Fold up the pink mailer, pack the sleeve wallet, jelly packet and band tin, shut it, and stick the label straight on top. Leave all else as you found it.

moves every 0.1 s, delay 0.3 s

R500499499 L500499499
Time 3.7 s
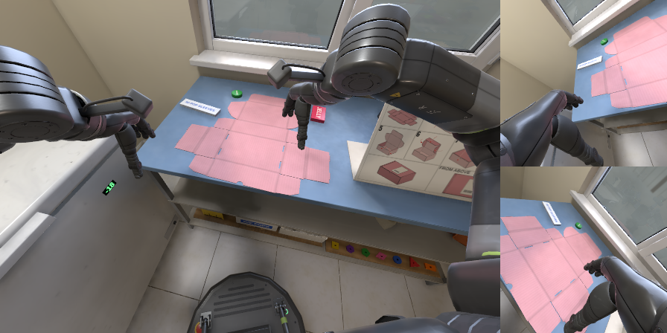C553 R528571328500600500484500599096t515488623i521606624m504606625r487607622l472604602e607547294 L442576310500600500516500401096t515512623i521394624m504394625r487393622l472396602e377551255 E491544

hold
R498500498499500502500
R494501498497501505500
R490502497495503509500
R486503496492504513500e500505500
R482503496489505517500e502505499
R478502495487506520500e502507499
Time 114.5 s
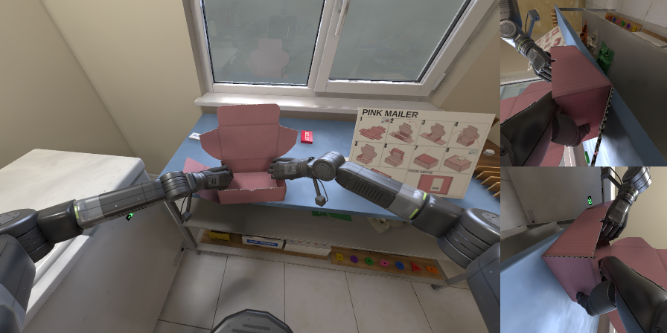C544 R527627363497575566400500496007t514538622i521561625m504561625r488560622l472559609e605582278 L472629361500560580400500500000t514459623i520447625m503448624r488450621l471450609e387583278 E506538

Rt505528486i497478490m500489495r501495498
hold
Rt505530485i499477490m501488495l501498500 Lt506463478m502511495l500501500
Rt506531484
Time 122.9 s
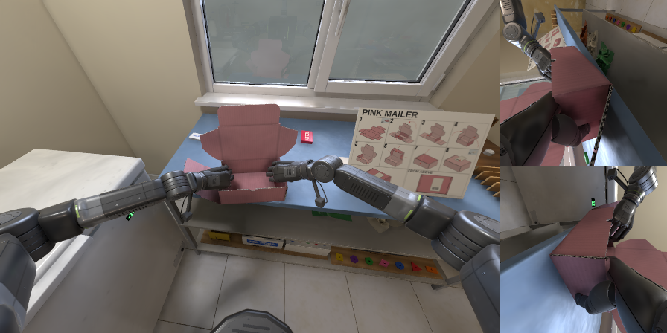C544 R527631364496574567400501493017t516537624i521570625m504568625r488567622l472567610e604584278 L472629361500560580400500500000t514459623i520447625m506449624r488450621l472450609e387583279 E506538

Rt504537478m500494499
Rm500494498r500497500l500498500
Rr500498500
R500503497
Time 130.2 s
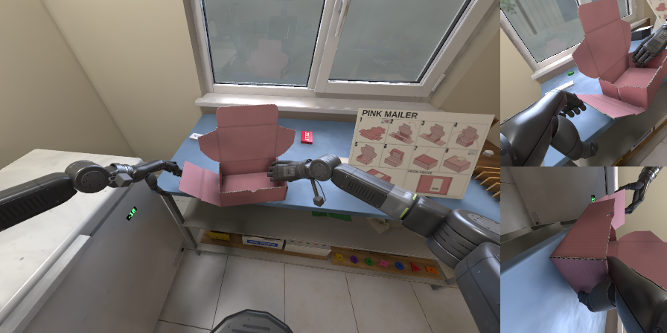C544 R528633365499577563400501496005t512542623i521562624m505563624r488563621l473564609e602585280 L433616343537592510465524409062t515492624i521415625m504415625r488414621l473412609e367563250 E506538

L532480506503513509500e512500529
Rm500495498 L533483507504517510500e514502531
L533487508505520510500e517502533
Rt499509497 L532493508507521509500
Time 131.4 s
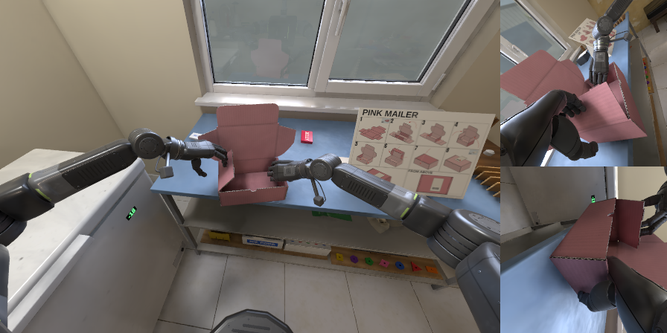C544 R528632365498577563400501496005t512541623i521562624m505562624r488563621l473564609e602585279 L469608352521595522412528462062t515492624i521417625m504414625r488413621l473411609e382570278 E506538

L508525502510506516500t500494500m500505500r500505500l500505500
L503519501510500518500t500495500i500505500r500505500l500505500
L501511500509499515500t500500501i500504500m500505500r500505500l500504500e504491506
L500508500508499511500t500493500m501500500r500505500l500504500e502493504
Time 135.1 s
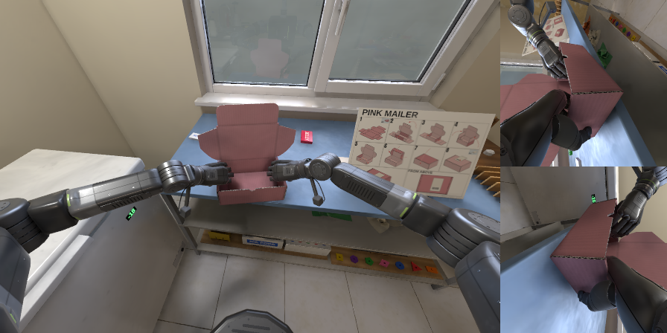C544 R527632365499577563400502497005t512542623i521563624m504563625r488563621l473564609e602584279 L469627357492575566401501488017t515464623i521431626m504434625r487437622l472438609e386578280 E506538

Lt503478490i499521493m501509497r501505498
Lt503477490
Lt504475489i499523493m500510497l500501500
Lt504475489i499522493r500505498l500502500
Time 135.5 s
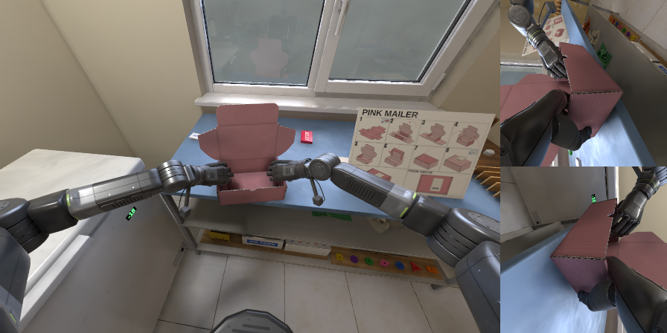C544 R527632365499577563400502496005t512542623i521563624m504563625r488563621l473564609e602584280 L469627357492575566401500488017t515464623i521431626m504434625r487438622l472438609e386578280 E506538

Lt504474488i499521493m500510497
Lt504473487i499519493r500505498l500502500
Ri500498500 Lt504475487i500516494m501508497r501505498l501504499
Lt503481492i500512496m501506498r500504499l501502499
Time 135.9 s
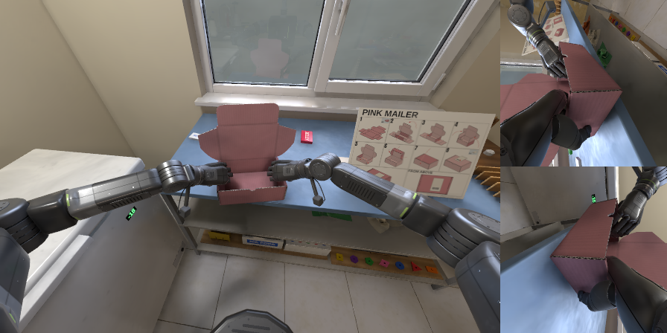C544 R527632365499577563400502496005t512542623i521563624m504563625r488563621l473564609e602584279 L469627357492574566401500488009t516461622i521437625m504437624r488439621l472439609e386577280 E506538

Lt501494498i500504499m500502499r500501500l500501500
Lt500501500i499500500m499499500r500499500l500498500
Li499499500m499498500r500498500
Lt500502500i499498500m500498500r500498500l500497500
Lt500502500m500498500r500498500l500497500
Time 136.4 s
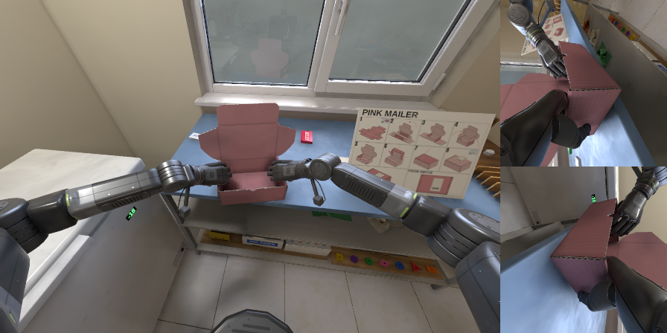C544 R528632365499577563400502496005t512542623i521562624m504563625r488563621l473564609e602584279 L469627357492575566401500488005t516460622i521440625m504439624r487439621l473439609e386577280 E506538

Lt500509501i500494500m500494500r500494500l500492500
Lt500514502i501488500m500490500r500491500l500489500
Lt500513502l500491500
Lt500509501i501495500m500496500
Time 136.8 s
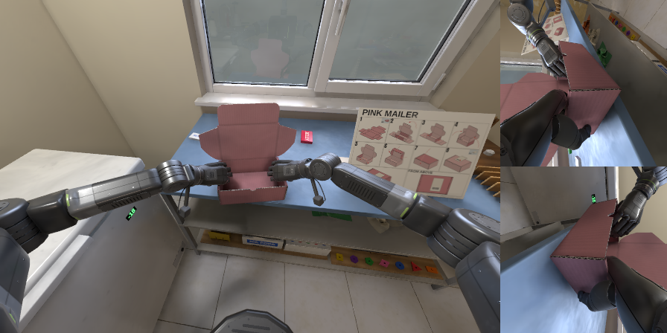C544 R528632365499577563400502497005t512542623i521562624m504562625r488563621l473564609e602584279 L468627357491575566401500487010t515462622i520437625m504436625r488436621l473436609e386577280 E506538

Lt500505501r500498500
Li500501500
Lt500502500
hold
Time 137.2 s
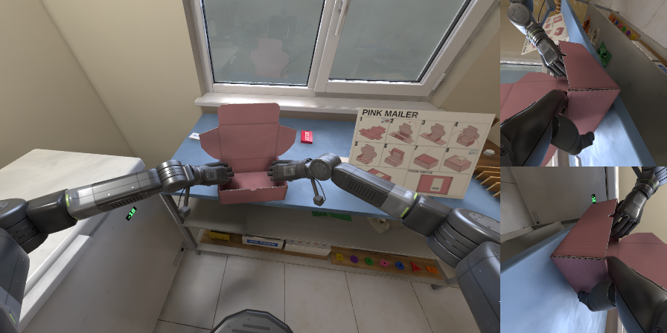C544 R528632365499577563400502497005t512542623i521562624m504562625r488563621l473564609e602584279 L468627357491574566401500487035t515476624i521426625m504427625r488427621l473425609e386577280 E506538

Lm500500501
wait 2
L501502499
L501504499t500497500i500503500m500504499r500503500l500503500
Lt500496500i500504500m500506499r500504500l500504500
Lt500496500i500505500r500504500l500504500
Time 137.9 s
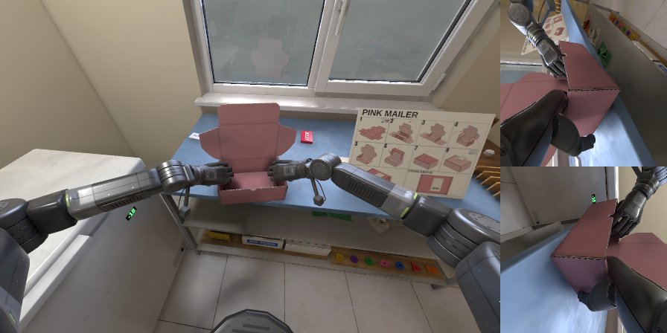C544 R528632365499577563400502497005t512542623i521562624m504562625r488563621l473564609e602584279 L468627357492574566401500487038t515479624i521427625m504427626r488426621l473425609e386578280 E506538

L501498499t500497500i500504500m500504500r500504500l500505500
L501497499t500497500i500504500m500504500r500504500l500505500
Lt500497500i500505500m500504500r500504500l500505500
L500497500t500497500i500505500m500504500r500504500l500505500
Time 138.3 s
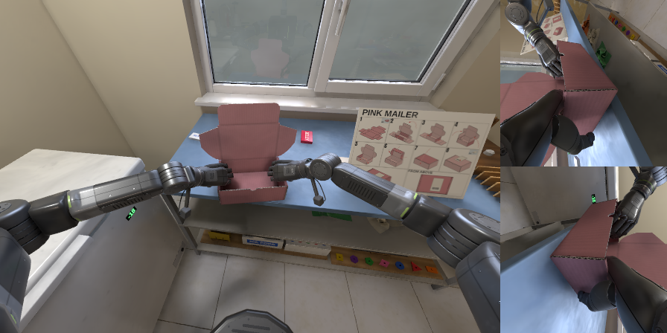C544 R528632365499577563400502497005t512542623i521562624m504562625r488563621l473564609e602584279 L469628357491574566401500487029t515475624i521431625m504433625r488431621l473429609e386578280 E506538

L500497500t500496500i500505500m500504500r500504500l500505500
Li500505500m500499500r500504500l500505500
L500497499t499496500i500500499m500499500r500504500l500505500
Lt499496500i500499500r500499500l500501500
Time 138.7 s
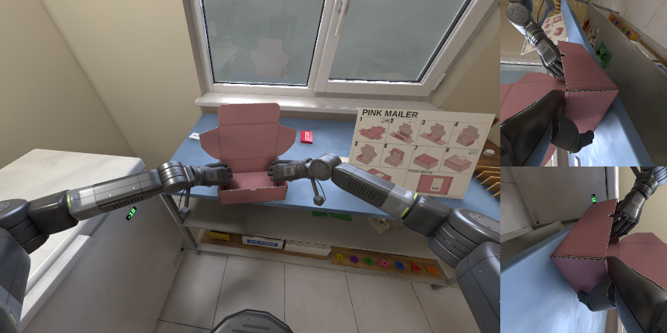C544 R528632365499577563400502497005t512542623i521562624m504562625r488563621l473564609e602584279 L469628357492575566401500487020t515472624i521437625m504437625r488436621l473435609e386578280 E506538

L499497499t500496500r500499500
Lt500496500
Lt500496500
L500498500t500496500
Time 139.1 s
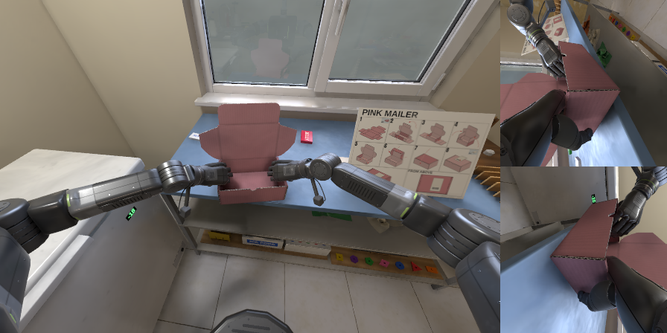C544 R528632365499577563400502496005t512542623i521562624m504562625r488563621l473564609e602584279 L469627357492575566401500487016t515467624i521437625m504436625r487437622l473438610e386578280 E506538

Lt500496500
Lt500496500
Lt500497500
Lt500496500
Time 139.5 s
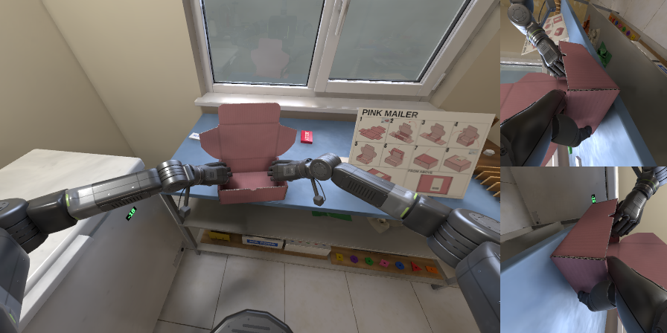C544 R528632365499577563400502496005t512542623i521562624m504562625r488563621l473564609e602584279 L469627357492574566401500487011t515463624i521437626m504436625r487437622l473437610e386577280 E506538

L500499499t501492497i500507498m500503499r500502499l499502499
Lt503476489i499515495m501507498r500504499l499503499
Ri500497499m500494497 Lt505463478i499522491m501511496r501506498
Lt506462476i499522490m501510495l500503499
Lt506462476i498522490m500511495r501506498l500504499
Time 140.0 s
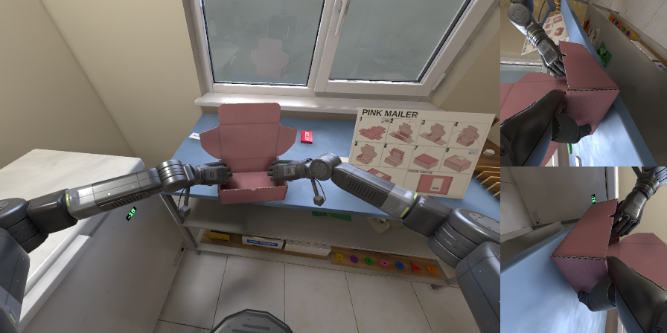C544 R528632365499577563400502496005t512542623i521562624m504562625r488563621l473564609e602584279 L469627357491574566401500487008t515460625i521437626m504436625r487436622l473437610e386577280 E506538

L501502499t504469483i497518493m500508497r500504499l500503500
L500506499t503474487i499515495m500506498
L500510499t504478490i504513496m501505498r500503499
R500500499501500500500 L500511499t502481491i501512496
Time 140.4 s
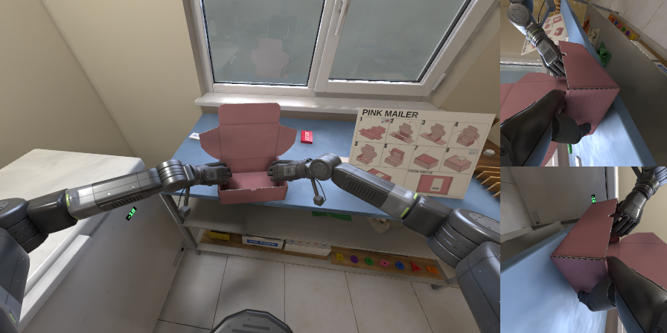C544 R528632365499577563400502496005t512542623i521562624m504562624r488563621l473564609e602584279 L468627357491574566401500487003t516457623i521440625m504438624r488438621l473438609e386577280 E506538

Rr501499500 L500514499t502483493i500511497m500504499
L500518499t502484493i499509497m500503499r500502500
L500518499t503485494r500501500
hold
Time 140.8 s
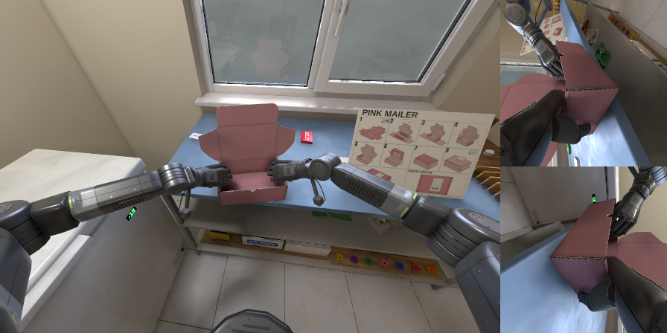C544 R528632365500577563400502497005t512541623i521562624m504562624r488563621l473564609e602584280 L469629358492574567401500488004t515458624i521439625m504439624r488438621l473439609e386579280 E506538

L499515500t505486495i500507498l500501500
hold
hold
Ll501502499
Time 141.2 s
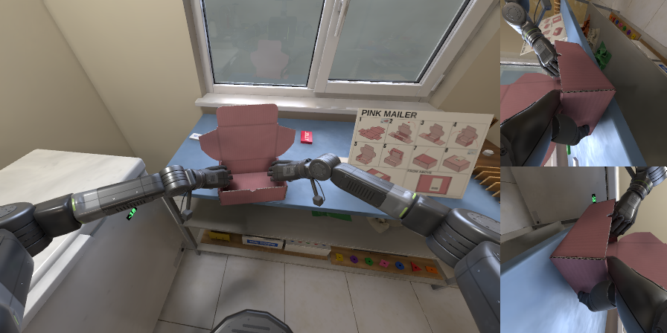C544 R528632366500577563400502497005t512541623i521562624m504562624r488563621l473564609e602584281 L469631358492574567401501487005t511459623i520440625m504439624r487438621l472439609e387580281 E506538

Lt505486496
L499514500
L499517500l500501500
L498519500
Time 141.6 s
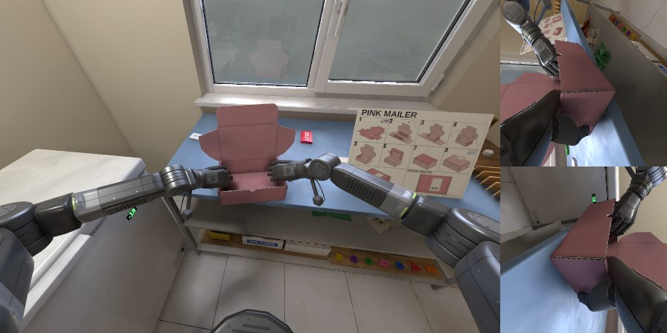C544 R528632366500578563400502497005t512541623i521562624m504562624r488563621l473564609e602584280 L469631358492575566401501487005t511459623i521440625m504439624r487438621l472439609e387580281 E506538

R501500501 L498519500
Rt500509497i500499500m500495498
Rt500510496i500498499
hold
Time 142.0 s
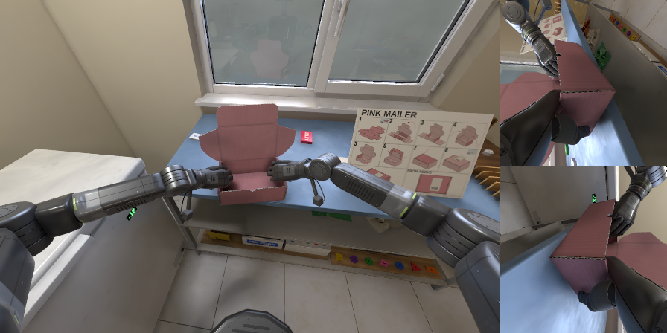C544 R528632366500577563400502497005t512541624i521562624m504562624r488563621l473564609e602584281 L469631358493575566401502487005t511460624i521441625m504440624r488439621l472439609e387580281 E506538

Rt500509497i500499499
Rt500507498i500501500m500496499 L498517501502501503500
R500500501 L497514502
L497512504502501504500
L497510505503502504500
